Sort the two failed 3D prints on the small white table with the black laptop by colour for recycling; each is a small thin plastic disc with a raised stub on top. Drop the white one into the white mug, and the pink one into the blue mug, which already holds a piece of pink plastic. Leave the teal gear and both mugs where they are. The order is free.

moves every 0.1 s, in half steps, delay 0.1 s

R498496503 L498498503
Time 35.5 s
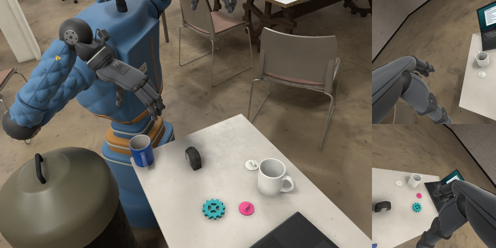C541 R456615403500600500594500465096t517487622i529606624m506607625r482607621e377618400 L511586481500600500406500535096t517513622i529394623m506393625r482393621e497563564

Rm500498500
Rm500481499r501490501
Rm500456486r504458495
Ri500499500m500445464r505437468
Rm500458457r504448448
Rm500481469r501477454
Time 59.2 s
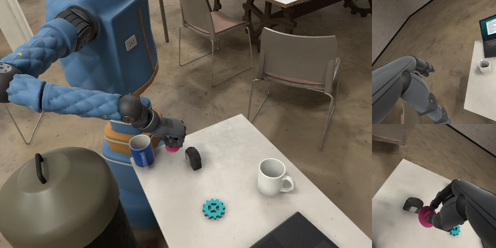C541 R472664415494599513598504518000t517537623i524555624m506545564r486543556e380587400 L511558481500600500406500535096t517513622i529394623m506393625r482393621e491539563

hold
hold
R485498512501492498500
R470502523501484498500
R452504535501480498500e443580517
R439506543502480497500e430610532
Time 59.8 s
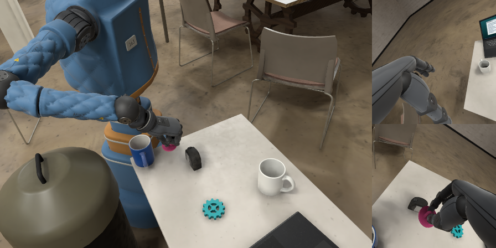C541 R468664418493599513596503526000t517537623i524555624m506545564r486543556e376592401 L511558481500600500406500535096t517513622i529394623m506393625r482393621e491539563

R428510553502482497500e425604546
R419512556501482498500e427582554
R421510555501480498500e434558554
R426510552501480498500e442538550
R439508543501480498500
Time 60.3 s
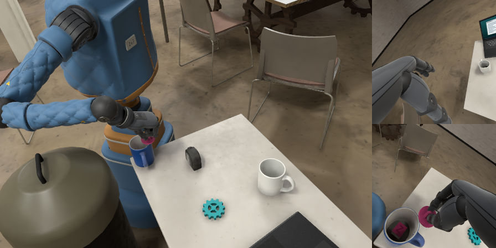C541 R448668432495599513590499543000t517537623i524555624m506545564r486543556e356618415 L511558481500600500406500535096t517513622i529394623m506393625r482393621e491539563

R456506533501482498500
R478502519502488501500
R493498507502496501500
hold
hold
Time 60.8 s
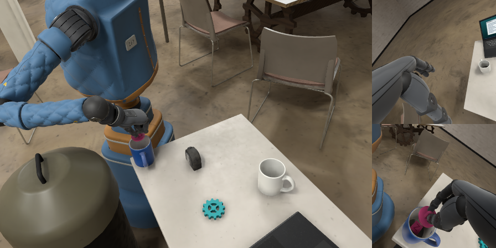C541 R440669437494599513585498552000t517537623i524555624m506545564r486543556e348622421 L511558481500600500406500535096t517513622i529394623m506393625r482393621e491539563

R498512503
R497526501t505510497i499491497
R497532501t502503499i500497499
R499530502t500499500i500501500
R499524502t500499500
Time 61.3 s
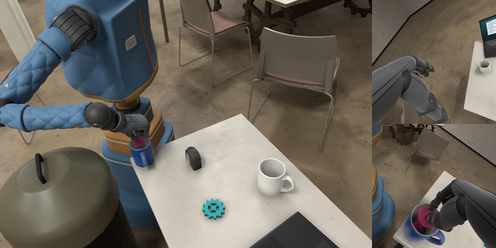C541 R440676437494599514585498552000t517537623i524556624m506545564r486543556e348623422 L511558481500600500406500535096t517513622i529394623m506393625r482393621e491539563

R499516502t500498500i500501500
R499508504t500498500i500502500
R501500503t500494500i500506500m500500502r500499502
Rt500494500m500499506r500499505
Ri500505500m500500506r500499505
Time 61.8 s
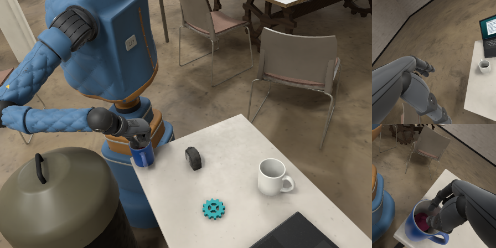C541 R440679437494599513585498552004t516532623i525561624m506545565r487542557e349624422 L511558481500600500406500535096t517513622i529394623m506393625r482393621e491539563

Rm500500506r500499505
Rm500500505r500499505
Ri500501501m500500504r500499505
R498494503m500500503
R499474502
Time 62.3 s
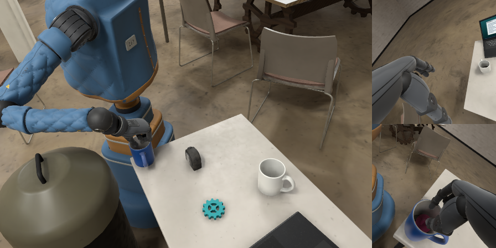C541 R440679437494599513585498552009t516529623i525565625m506544574r487541565e349624422 L511558481500600500406500535096t517513622i529394623m506393625r482393621e491539563

R502452501t500496501i500503500
R511432498t501491501i501508500
R523418494t500486501i501513500
R534418489t500486500i501514500e541464458
R541426486
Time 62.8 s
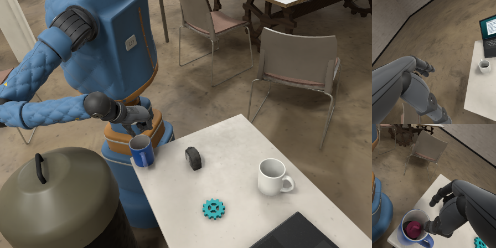C541 R444663435494599513585498552024t517518624i526575625m506544575r487540566e351621419 L511558481500600500406500535096t517513622i529394623m506393625r482393621e491539563

R539440488
R530456491
R515476496
R504492501500500500500
hold
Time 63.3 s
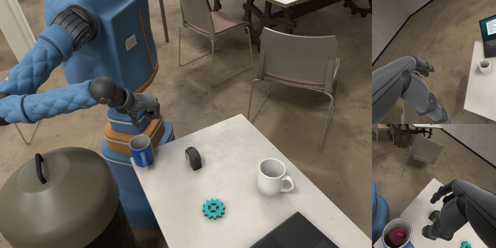C541 R452652432494599513585498552035t516511624i527582625m506544575r487540566e360612410 L511558481500600500406500535096t517513622i529394623m506393625r482393621e491539563

R498498503
hold
hold
hold
hold
